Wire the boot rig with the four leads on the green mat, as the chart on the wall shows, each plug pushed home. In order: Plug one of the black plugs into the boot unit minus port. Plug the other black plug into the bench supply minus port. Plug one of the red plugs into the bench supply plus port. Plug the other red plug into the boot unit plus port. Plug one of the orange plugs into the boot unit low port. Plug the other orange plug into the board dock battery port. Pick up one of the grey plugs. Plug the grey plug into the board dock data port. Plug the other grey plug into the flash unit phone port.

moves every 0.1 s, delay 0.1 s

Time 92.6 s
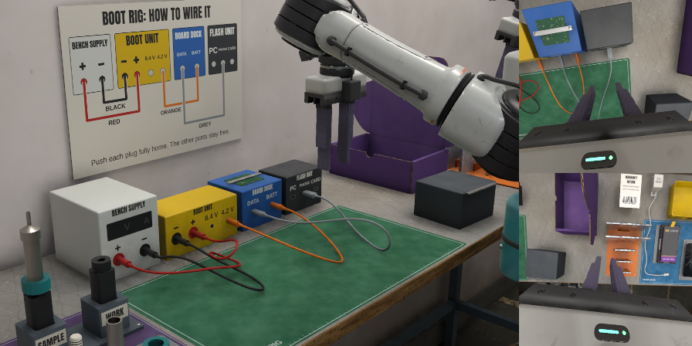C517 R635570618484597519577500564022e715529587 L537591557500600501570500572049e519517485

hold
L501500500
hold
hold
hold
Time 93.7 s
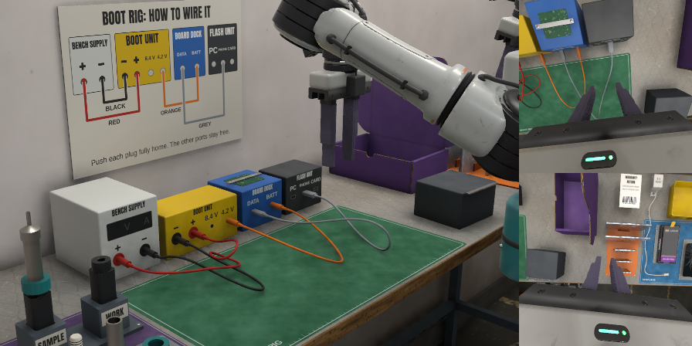C517 R635570618484597519577500564022e715529587 L538590555500600500570500572049e518516483

done
